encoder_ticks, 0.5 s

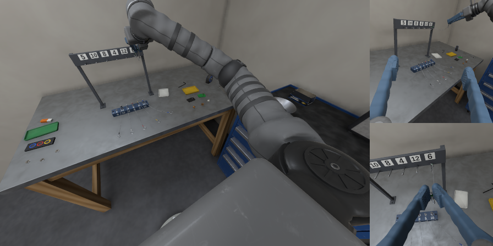R joints 88 33 -61 90 70 -98 -100, 766 -203 382, 85 -5 -52, -6 -100 0, 4. L joints 14 40 26 117 -102 85 -57, 513 317 323, 61 -79 -9, -79 -61 0, 124. Camera 87 -42 566, 58 -36 -73, -53 -85 0
3049,2421,1351,3069,2844,930,915,4,2210,2507,2342,3375,892,3017,1401,124

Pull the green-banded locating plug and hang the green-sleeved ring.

2907,2454,1301,3118,2688,1053,949,0,2210,2507,2342,3376,891,3017,1402,124
